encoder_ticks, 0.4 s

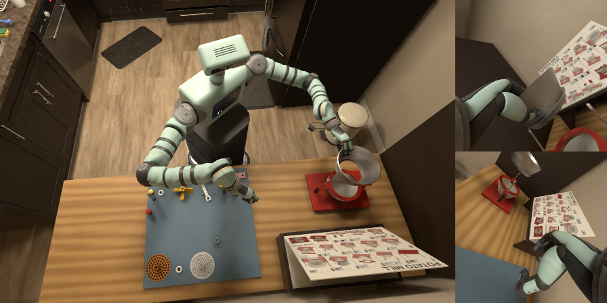R joints 87 88 -49 108 119 -92 45, 510 -293 286, 3 -14 -99, 91 42 -4, 28, tips 13 12 90, 13 67 92, 5 36 62. L joints 65 52 -32 102 41 -56 67, 669 147 279, 66 -28 -70, -69 13 -71, 0, tips 12 -34 104, 18 -45 105, 4 -46 105. Torso joints 227. Base. Camera 642 -490 1207, -31 29 -90, 70 72 -1
3036,3046,1487,3279,3398,1000,2559,28,13,12,90,13,67,92,5,36,62,2785,2639,1681,3211,2517,1411,2808,0,12,-34,104,18,-45,105,4,-46,105,227,0,0,2048

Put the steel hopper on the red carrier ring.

3035,3047,1487,3279,3397,1001,2558,28,12,11,90,13,67,92,5,37,62,2784,2638,1682,3212,2512,1413,2809,0,15,-48,98,17,-39,102,4,-42,103,227,3,2,2065
